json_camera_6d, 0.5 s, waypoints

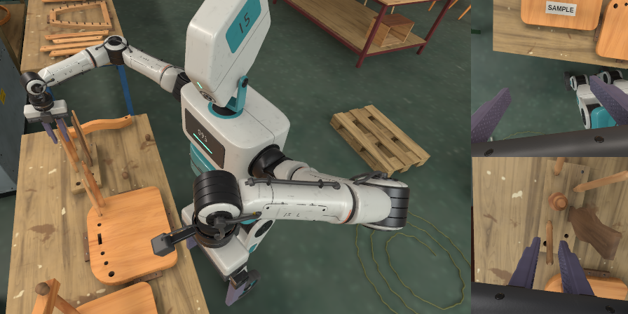R -692 -72 1149, -9 66 75, 92 -22 31, 30. L -50 227 588, -9 67 74, -62 -62 48, 128. Base. Camera 1111, 9 -67 -74
{"right": {"position": [-0.692, -0.072, 1.149], "rotation": [-0.374, -0.718, 0.587, 0.923, -0.224, 0.314], "gripper": 0.030}, "left": {"position": [-0.050, 0.227, 0.588], "rotation": [-0.780, 0.413, -0.470, -0.618, -0.622, 0.481], "gripper": 0.128}, "base": [0.000, 0.000, 0.000]}

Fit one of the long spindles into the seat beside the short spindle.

{"right": {"position": [-0.693, -0.063, 1.158], "rotation": [-0.375, -0.717, 0.588, 0.922, -0.221, 0.318], "gripper": 0.000}, "left": {"position": [-0.050, 0.228, 0.588], "rotation": [-0.780, 0.413, -0.470, -0.618, -0.622, 0.480], "gripper": 0.128}, "base": [0.000, 0.000, 0.000]}
